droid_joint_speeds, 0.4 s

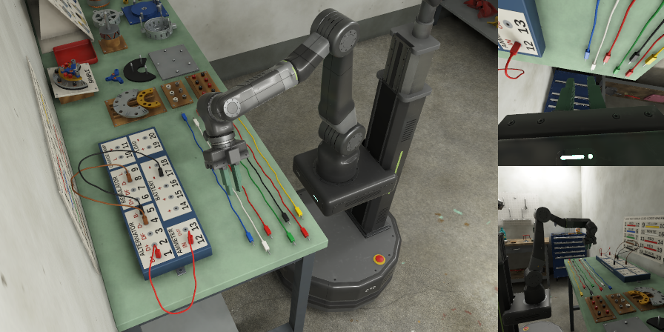R joints -13 20 72 34 79 85, 525 177 141, 3 56 -82, -97 -19 -17, 19. Torso joints 275. Base. Camera 826 958 1146, -27 -62 -74, -91 42 -1

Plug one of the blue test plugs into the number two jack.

[0.13, 0.16, 0.35, 0.51, -0.26, 0.03, 0.83, 0.000, 0.000, 0.000, 0.000]
